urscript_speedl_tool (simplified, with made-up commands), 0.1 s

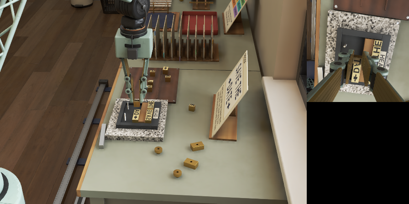R -77 834 1443, 0 100 0, 100 0 -9, 20. Base. Camera 923, -1 51 86, 100 2 0

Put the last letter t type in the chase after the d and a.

speedl(in_tool([0.000, 0.000, 0.000, 0.00, 0.00, 0.00]), a=5)
rq_move(240)
set_base([0.000, 0.000, 0.00])
